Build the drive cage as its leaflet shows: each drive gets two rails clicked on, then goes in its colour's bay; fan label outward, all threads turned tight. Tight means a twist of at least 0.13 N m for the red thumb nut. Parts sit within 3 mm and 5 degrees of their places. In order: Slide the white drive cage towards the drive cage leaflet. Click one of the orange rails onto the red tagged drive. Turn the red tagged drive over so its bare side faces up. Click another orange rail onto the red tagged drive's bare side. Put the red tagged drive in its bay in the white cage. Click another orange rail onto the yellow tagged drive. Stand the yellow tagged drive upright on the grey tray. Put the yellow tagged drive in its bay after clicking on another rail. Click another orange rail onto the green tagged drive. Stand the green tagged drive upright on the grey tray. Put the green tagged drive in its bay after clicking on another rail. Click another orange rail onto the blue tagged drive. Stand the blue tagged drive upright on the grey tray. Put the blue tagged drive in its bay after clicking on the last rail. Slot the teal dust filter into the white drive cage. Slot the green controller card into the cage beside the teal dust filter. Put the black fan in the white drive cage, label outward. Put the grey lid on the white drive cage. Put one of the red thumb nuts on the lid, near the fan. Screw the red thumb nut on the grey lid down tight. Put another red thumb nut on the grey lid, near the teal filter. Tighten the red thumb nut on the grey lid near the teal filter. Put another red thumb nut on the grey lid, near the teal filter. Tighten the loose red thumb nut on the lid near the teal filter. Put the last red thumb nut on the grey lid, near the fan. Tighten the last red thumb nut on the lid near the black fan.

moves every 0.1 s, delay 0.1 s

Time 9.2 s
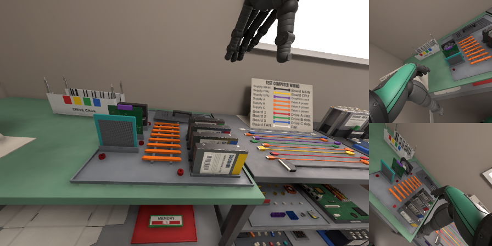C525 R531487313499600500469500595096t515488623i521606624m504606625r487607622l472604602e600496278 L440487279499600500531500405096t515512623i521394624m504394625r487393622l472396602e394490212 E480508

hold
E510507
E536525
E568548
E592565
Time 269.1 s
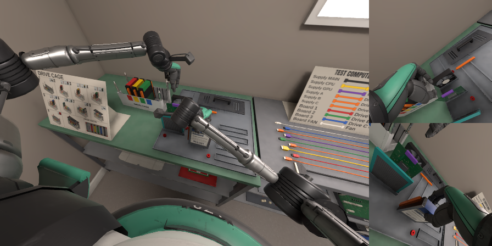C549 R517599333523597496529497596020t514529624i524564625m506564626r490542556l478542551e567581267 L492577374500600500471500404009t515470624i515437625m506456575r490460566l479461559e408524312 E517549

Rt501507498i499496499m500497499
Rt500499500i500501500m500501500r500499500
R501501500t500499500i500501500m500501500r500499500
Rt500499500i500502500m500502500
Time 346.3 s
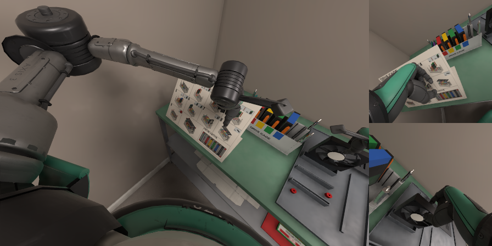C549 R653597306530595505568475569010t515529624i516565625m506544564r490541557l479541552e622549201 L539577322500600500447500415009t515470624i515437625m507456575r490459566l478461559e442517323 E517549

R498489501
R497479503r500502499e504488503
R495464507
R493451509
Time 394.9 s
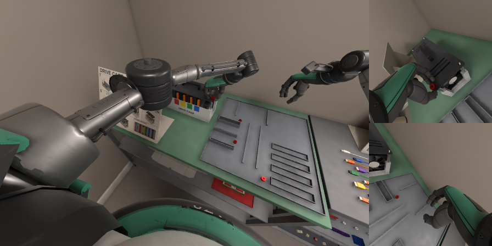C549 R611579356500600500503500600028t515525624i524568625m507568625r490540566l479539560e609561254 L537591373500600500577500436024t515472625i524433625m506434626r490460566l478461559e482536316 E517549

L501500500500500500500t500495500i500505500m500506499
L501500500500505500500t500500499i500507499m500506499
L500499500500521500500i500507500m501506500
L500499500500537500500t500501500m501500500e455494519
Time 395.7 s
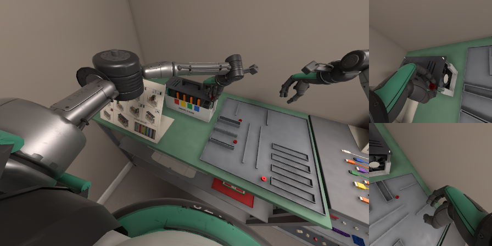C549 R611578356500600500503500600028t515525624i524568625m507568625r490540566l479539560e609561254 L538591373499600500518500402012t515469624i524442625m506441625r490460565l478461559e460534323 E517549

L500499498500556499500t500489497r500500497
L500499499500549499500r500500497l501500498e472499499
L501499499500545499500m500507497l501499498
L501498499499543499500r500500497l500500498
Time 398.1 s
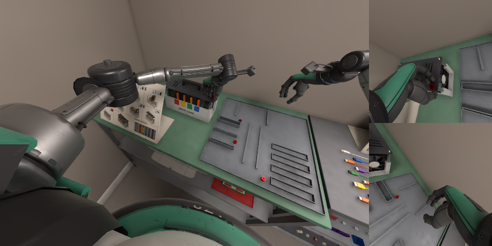C549 R611579356500600500503500600028t515525624i524568625m507568625r490540566l479539560e609561254 L538591374501600500511500401024t515473624i524434625m506433626r491460565l478461559e461539322 E517549

L499502499499456501500t500495500i500504500m500506500e556493481
L499501498500471501500t499500500i500504500m500506500
L499500498500490501500t500501500i500504500m500506500
L499500499500514501500i500504500m500501499
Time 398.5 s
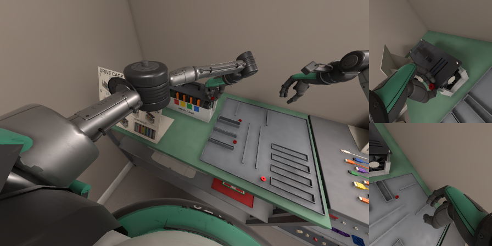C549 R611579356500600500503500600028t515525624i524568625m507568625r490540566l479539560e609561254 L538591374500600500575500434015t515469625i524439625m506440626r490460566l478461560e481537316 E517549

L500500500500534500500i500505500e458496518
L500500499499546500500i500505500
L500499499499554500500i500505500
L501499498499558500500t500496499i499501499m500501499
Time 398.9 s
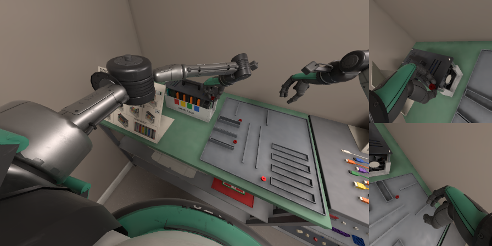C549 R611578356500600500503500600028t515525624i524568625m507568625r490540566l479539560e609561254 L538591374500600500542500409014t515470625i524443626m506441625r490460566l478461560e468535321 E517549

L500500498499559499500t501491498i498503498m500504499r500500498l501500499
L500500498500557499500t501486496i498505497m500506498r500500497l501500497
L499499498500552499500i498507497e469501499
L500499499500548499500i499508497r500500497
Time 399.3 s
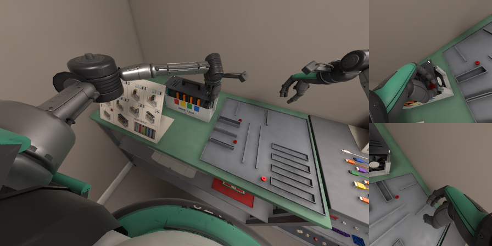C549 R611578356500600500503500600028t515525624i524568625m507568626r490540566l479539560e609561254 L538591373499600500458500409010t516467624i524443625m506441625r491460564l479461558e446536324 E517549

L500499500500545499500t500491497m500507497r500500497l500500498
L500499500500543499500l500500498
L499499500499542499500t499490497r499500497l501499498
L499499500499543499500i498506498r499500497l501499498
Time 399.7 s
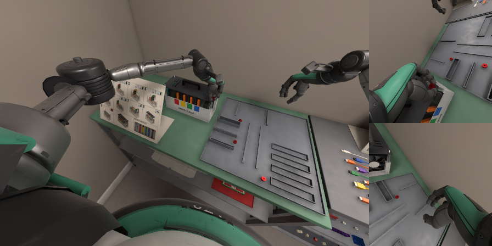C549 R611579356500600500503500600028t515525624i524568625m507568625r490540566l479539560e609561254 L538591373499600500410499457009t516467624i524444625m506442625r491460561l479460555e441538323 E517549

L499499500500545500500
L499499500500538500500r500499498l500500498
L500499500500521500500
hold
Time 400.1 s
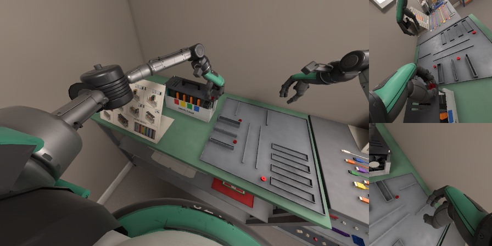C549 R611579356500600500503500600028t515525624i524568625m507568625r490540566l479539560e609561254 L538591373500600500402500517010t516467624i524444625m506442625r490460558l479460553e454542323 E517549

Lt499491497i499505498m500504498r500499499l500499499
Lt498493498i499504499m500503498
Lr500499499l500499499
Lm500504498r500499499
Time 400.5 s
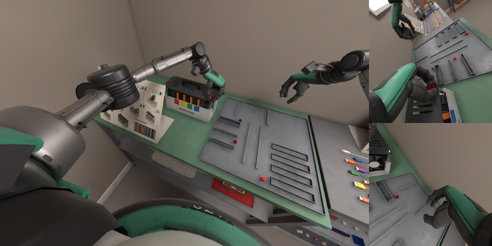C549 R611579356500600500503500600028t515525624i524568625m507568625r490540566l479539560e609561254 L538591373499600500403499523010t516467624i524443626m506442625r490458557l478459552e456541322 E517549

hold
L500498500
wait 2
Lt499494499i499504499
L500499500500496499500t499497499i500502499m500501499
L500498501500480500500t500501500i500499500m500499500e475497501
L500497500500463500500
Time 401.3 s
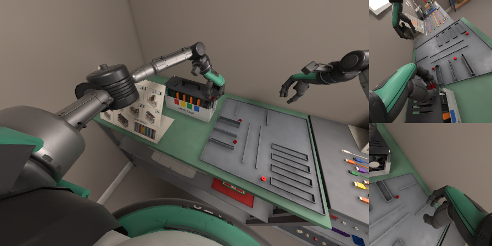C549 R611579356500600500503500600028t515525624i524568625m507568625r490540566l479539560e609561254 L538591373500600500402500520011t516468624i524443626m506442625r490458556l478458551e455542323 E517549

L499498500501456500500t500501500i500498500m500498500
L500499499500457499500t500502500i500498500m500497500
L501500499500458499500t500504500i500495500m500495500e488494500
L501500499499456500500i499492500m500495501r500502503l500501504e498503499
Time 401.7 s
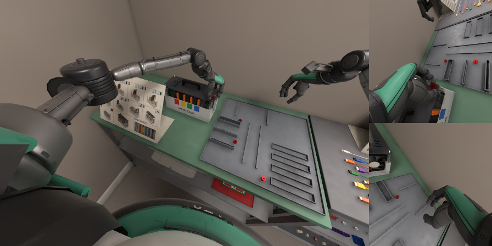C549 R611578356500600500503500600028t515525624i524568625m507568625r490540566l479539560e609561254 L538590373499600500408499462015t515470624i525440626m506439625r490458556l478458551e442538323 E517549

L501500500499452500500t500502500i499494500r500502506l500501503
L501500500500449500500r500501505l501502506
L500500501501445501500m500499500r500500503
L500500501500442501500r500500502l500500503
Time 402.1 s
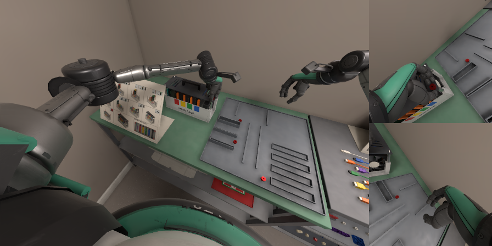C549 R611579356500600500503500600028t515525624i524568625m507568625r490540566l479539560e609561254 L538591373500600499446499416024t515473624i524434626m506435625r490460560l478460554e445539323 E517549

L500500500500440501500r500500502l500500502e554500495
L500501500500442501500t500495500i500506500m500505500r500500504l500500502
L500501500500447502500
L499503498499452502500t500495500i500507500m500505500e559494480
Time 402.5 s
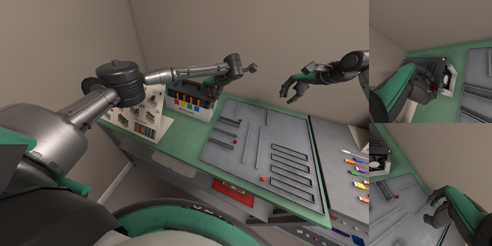C549 R611579356500600500503500600028t515525624i524568625m507568625r490540566l479539560e609561254 L538590374501600501538500408023t515472624i523434626m506435625r490460564l479461559e465539321 E517549

L499502497499468501500t500501500i500507500m500505500
L499499499t500502500i500507500m500505500
L499500499500511500500i500507500m500501500
L499500499500532500500t500497500i500503499m500502499e460497517
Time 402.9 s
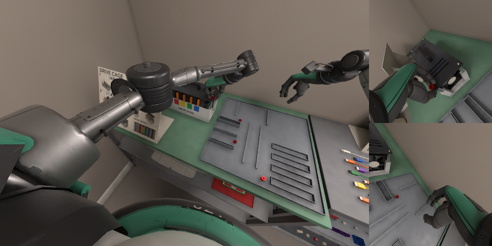C549 R611579356500600500503500600028t515525624i524568625m507568625r490540566l479539560e608561254 L538591374500600500576500435014t515470625i524443626m506440626r490460566l479461560e481537315 E517549

L500500498499545500500t501492498i499504498m500504498r500500499l500500499
L500500498499553500500t501487497i499505497m500506497r500500497l500500497
L500500498500558500500t500487496i498507497m500506497l501500497
L500499498500559500500t499487496i498508497m499507497r500500497
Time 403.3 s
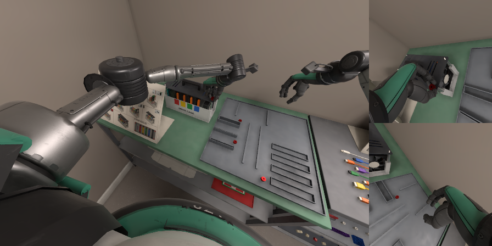C549 R611579356500600500503500600028t515525624i524568625m507568625r490540566l479539560e609561254 L538591374500600500524500403011t516469624i524445626m506442625r490460565l479461558e462537322 E517549

L499499499499558500500r500500497l501499498
L499499499500553499500t499489497l500500498
L498499499500548499500m500507497r499500497l500500498
L498499500500545499500r499500497l500500498
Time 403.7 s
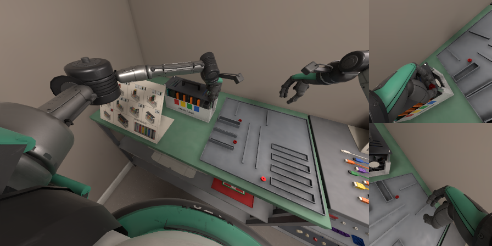C549 R611579356500600500503500600028t515525624i524568625m507568625r490540566l479539560e609561254 L538591373499600500451499413009t516467624i524445626m506442625r491460562l479460556e444538323 E517549

L499499501500543499500
L498499501499542499500t498489497r500499497l500499498
L498499502499543499500
L498499502500544500500
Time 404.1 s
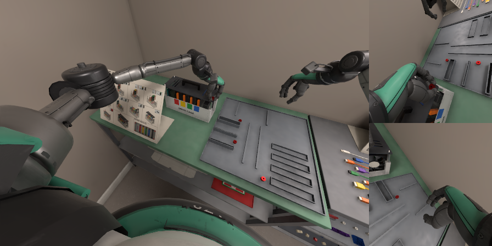C549 R611579356500600500503500600028t515525624i524568625m507568625r490540566l479539560e609561254 L538591373499600500405499470009t516467624i524445626m506442625r490460558l479460553e443541323 E517549

L499499502500540500500t499492498i499505498m500505498l500500499
L499500501499523499500t500498500i500502500m500501500r500500501l500500501
L499499501499501499500t500501500i499500500m500499500e500497501
L499499501500477500500t499501500i499499500m500498500
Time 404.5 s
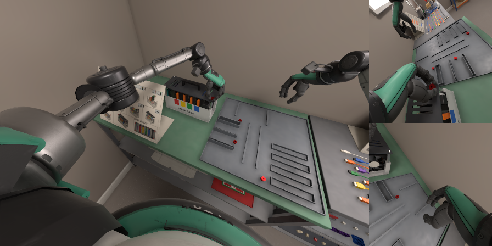C549 R611579356500600500503500600028t515525624i524568625m507568625r490540566l479539560e609561254 L538591373500600500402500522010t517468625i524444626m506442625r490459557l478459552e456542322 E517549

L499498501500460500500t499502499i499499499m500497499
L500498501500455499500t499502499i500498499m500497500
L500499500500457499500t500506500i500491499m500494500r500501502l500501501
L501499500500458500500t499503500i500490499r500500502l500500502
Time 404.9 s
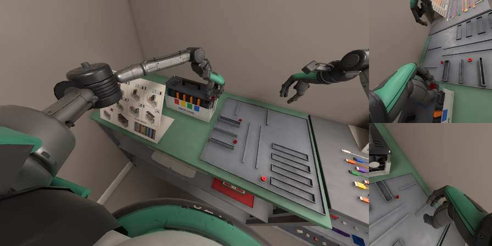C549 R611578356500600500503500600028t515525624i524568625m507568625r490540566l479539560e609561254 L538590373499600500403499474015t516470624i524441626m506439625r490459558l478459553e444540323 E517549

L502499500500456500500r500500502l500500503
L501500500500455500500i500498500r500500502l500500503
L500500500500452500500r500500502
L500500500500447500500i500502500r500500502l500500502
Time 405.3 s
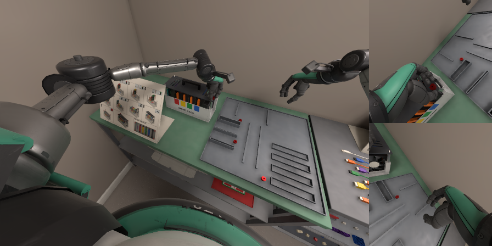C549 R611578356500600500503500600028t515525624i524568625m507568625r490540566l479539560e609561254 L538590373500600500439500421026t515473624i524432625m506434625r490459561l478460556e442537323 E517549

L501499501500442500500r500500502
L501500501500440501500r500500502e556499495
L500500500500442501500t500496500i500504500m500505500r500500503l501501502
L500500499500447501500
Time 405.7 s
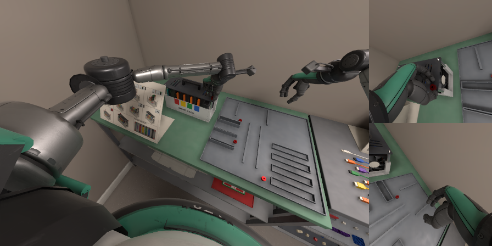C549 R611578356500600500503500600028t515525624i524568625m507568625r490540566l479539560e609561254 L538591374501600500518500402025t515473624i524434625m506433625r490459563l478460558e459537323 E517549

L499502499499452501500t500496500i500504500m500505500
L499502498499468501500t500501500i500505500m500505500
Lm500505500
L499501498500511501500i500505500m500505500
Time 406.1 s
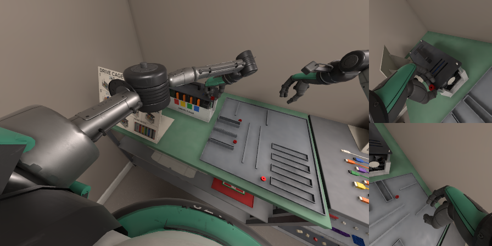C549 R611579356500600500503500600028t515525624i524568625m507568625r490540566l479539560e609561254 L538591374501600501573500431018t515470624i524438625m506439625r490459566l479461559e481538316 E517549

L499500499500532501500i500505500m500501499e461499517
L500500499499545500500i500505500m500500499
L500500499499553500500i500505500
L501500498499558500500t500499500i500503500e443497510
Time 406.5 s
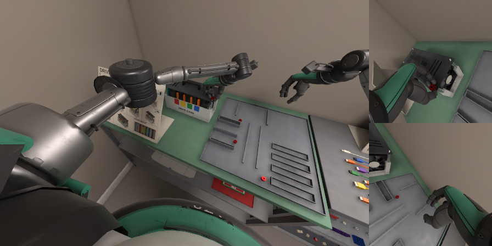C549 R611578356500600500503500600028t515525624i524568625m507568625r490540566l479539560e609561254 L538591374500600500544501410014t515472624i524444626m506441625r490459566l479461560e468538321 E517549

L500500498499559500500t500494499i499502499m500503499
L500499498499558499500t501489497i498504497m500505498r500500497l500500497
L499499498500553499500t501487497i498506497m500506498l501500497e466498499
L499499499500548498500t500490497i498508497r500500497
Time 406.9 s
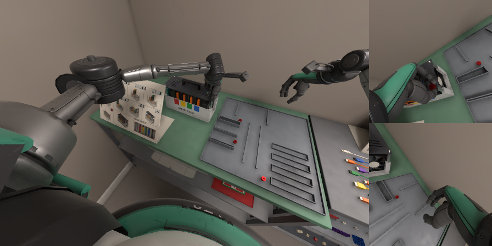C549 R611578356500600500503500600028t515525624i524568625m507568625r490540566l479539560e609561254 L538591373498600500460499408011t516469624i524444626m506442625r490459565l479461559e446537323 E517549

L500498500499544499500m500506497r500500497l501499498
L500498500499543499500l501500498
L499499500500542499500r500500497l500500498
L499499501500543499500r500500497l500500498
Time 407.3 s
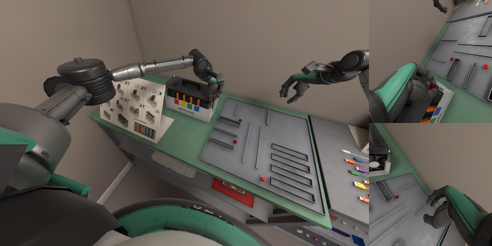C549 R611579356500600500503500600028t515525624i524568625m507568625r490540566l479539560e609561254 L538591373499600500411499455010t516468623i524444626m506442625r490460561l479460556e442539323 E517549

L499499501499545500500
L499499501499540499500r500499497l500499498
L499499500499523499500
hold
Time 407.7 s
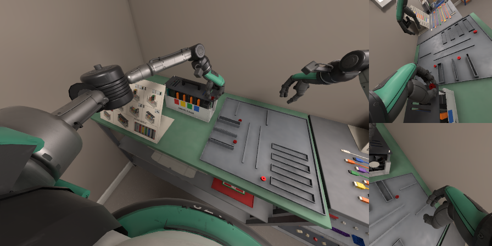C549 R611578356500600500503500600028t515525624i524568625m507568625r490540566l479539560e609561254 L538591373499600500401499517010t516468623i524444626m506442625r490459558l479460553e454542323 E517549

Li498507497r499499499l500499499
L499498500500500500500t499492498m500505498l500499499
Lt499495499i499504499m500503499
L499499501500499500500t500499500i500501500m500501500r501500500l500501500
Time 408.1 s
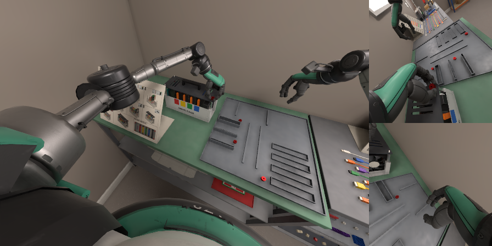C549 R611578356500600500503500600028t515525624i524568625m507568625r490540566l479539560e609561254 L538591373500600500403500523010t516468623i524444625m506442624r490458557l478459552e456542322 E517549

L499499501500493500500t500501500i500499500m500499500l500501501e491497501
L499498501500476500500t500501500i500499500
L500497500500461500500t500502499i500499499m500498499
L500499499500456499500t500503500i500499500m500498500
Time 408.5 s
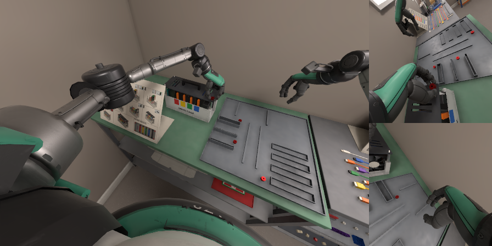C549 R611579356500600500503500600028t515525624i524568625m507568625r490540566l479539560e609561254 L538591373499600500400499507013t516469624i525441626m507441625r491458557l478459552e451541323 E517549

L500499499500457499500t500505500i500494499m500494500r499501502l501500502
L501499499500457499500i499490499r500503503l500500503e488493500
L501500499500455500500t499501500r499501506l500501503e500501500
L501500500500452500500i499497500m500498500r500500504l500500503
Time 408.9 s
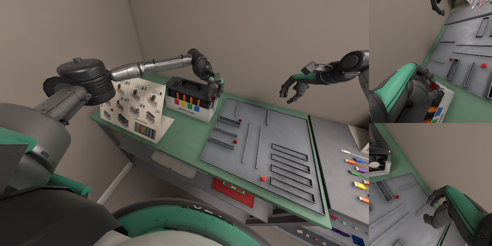C549 R611579356500600500503500600028t515525624i524568625m507568625r490540566l479539560e609561254 L538591373500600500416500445023t516474624i524436625m507436625r490460558l478459554e441538323 E517549

L501500501500448500500t499499501r500500503
L501500501500444500500r500500502l500500502
L500500501500441501500r500500502e548498499
L500500500500440501500r500500502l500500501
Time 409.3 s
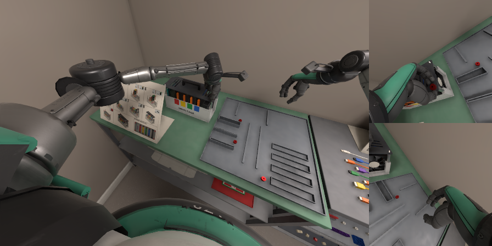C549 R611578356500600500503500600028t515525624i524568625m507568625r490540566l479539560e609561254 L538591374501600500478500402025t515473624i523433625m507434625r490460563l478460557e449539323 E517549

L500500500500443501500t500494500i500504500m500504500r500500502l501501502
L500501499499449501500
L499502498499455502500t500497499i500504500m500504500e556493479
L499502498499471501500t501500499i500504500m500504500
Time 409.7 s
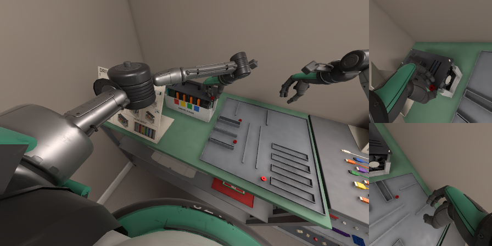C549 R611578356500600500503500600028t515525624i524568625m507568625r490540566l479539560e609561254 L538590374501600500558500418020t514471625i523436625m507437625r490460565l479461559e472539319 E517549

L499499499500492501500i500504500m500504500
L499500499500516501500i500504500m500504500
L500500499500536500500i500505500m500505500e456497519
L499501499499547500500i500505500m499500500
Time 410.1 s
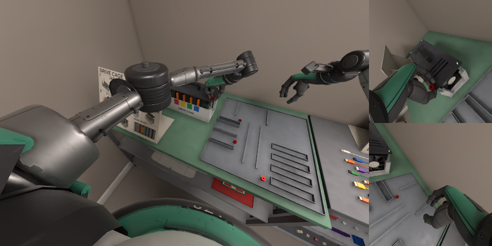C549 R611579356500600500503500600028t515525624i524568625m507568625r490540566l479539560e608561254 L538591374500600500569501428015t515471624i523441625m507440625r490460566l479461559e478538317 E517549

L500500498499554500500i500505500m500499500
L501500498499558499500
L500500498499559499500t500495499i499502499m500504499
L500499498500557499500t500491498i499504498m500507498r500499498l500500498
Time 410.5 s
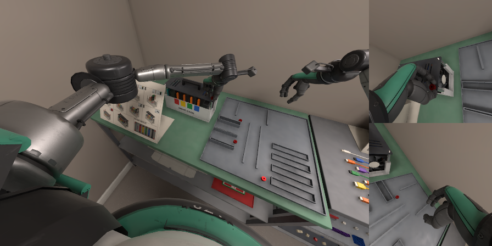C549 R611578356500600500503500600028t515525624i524568625m507568625r490540566l479539560e609561254 L538591374499600500498500400014t515471624i524444626m506441625r490460566l479461559e455537323 E517549

L500499499500552499500t501487497i498506497m499508497r500500497l501500497
L500499499500547499500t500489497i499507497e482501498
L499498500500544499500r500500497l501499497
L499498500500543499500r500500497
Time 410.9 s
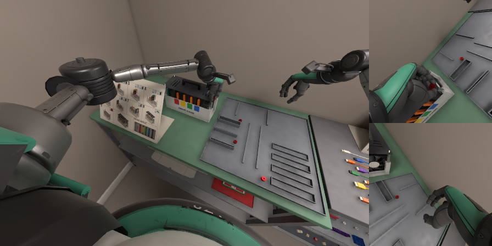C549 R611578356500600500503500600028t515525624i524568625m507568625r490540566l479539560e609561254 L538591373499600500427499431010t516468624i524444625m506443625r490460563l479461557e442538323 E517549

L499499501499542499500l500500498
L499499501499543499500r500500497l500500498
L499499501499545500500
L499499500500537499500t500495499i499504499m500504499r500500499
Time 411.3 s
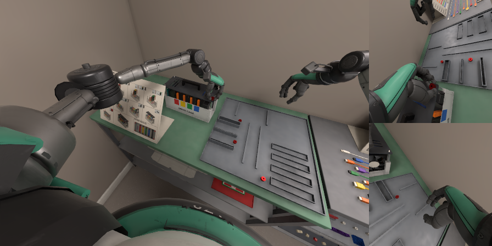C549 R611579356500600500503500600028t515525624i524568625m507568625r490540566l479539560e609561254 L538592373499600500401499489010t516468624i524444625m506443625r491460560l479460554e446542323 E517549

L500499500500519499500t500499500i500501500m500501500r500500501l500500501
L499499500499496500500t500501500i500499500m500499500r500500502
L499498500499473500500t499501500m500498500
L499498500500459500500t499502499i500498499m500497499e462494502
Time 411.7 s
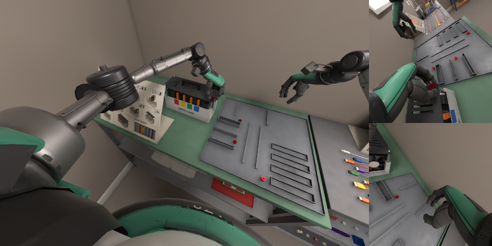C549 R611579356500600500503500600028t515525624i524568625m507568625r490540566l479539560e608561254 L538591373500600501402500521011t517469624i525443626m506443626r491460560l479460554e454542322 E517549

L500498500500456499500t500503500i500498500m500497500
L501499499500457499500t500504500i500492499m500493500r500500502l500500502
L502499499500457499500i500492499r500500503l501501502e492502499
L501499500500455500500t499501501i499494500r499499503l501501503
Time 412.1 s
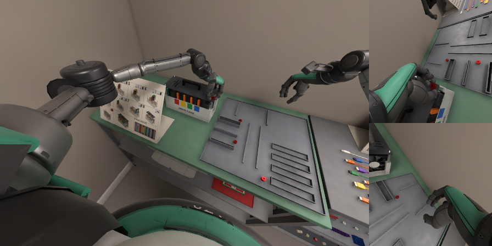C549 R611578356500600500503500600028t515525624i524568625m507568625r490540566l479539560e609561254 L538591373499600500410500456019t516472624i525438625m506438625r491460561l479460555e442539323 E517549

L500500501499453500500i499499501m501499500r499500503
L501499501500449500500l500500502
L501500500500444501500r500500502
L500500501500441501500l500500502
